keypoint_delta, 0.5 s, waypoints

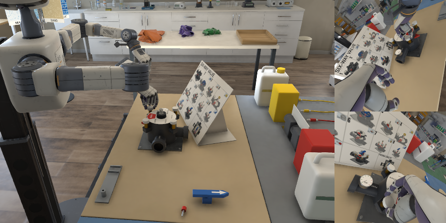R -97 596 1161, 0 100 1, 93 0 -38, 8, tips 7 31 123, 25 63 125, 7 45 63, -11 43 56, -22 42 51. L -151 527 1425, 0 100 0, -72 0 70, 35, tips 15 -22 124, 23 -71 125, 7 -72 125, -10 -40 66, -21 -40 59. Base. Camera 1552, -1 47 88, 100 2 0

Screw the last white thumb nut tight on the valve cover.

R501500502509500498493500503t521531486i495476489m500500500r500500500l500500500 L500501501t500500500i500499501r500500500l500500500 B500500500
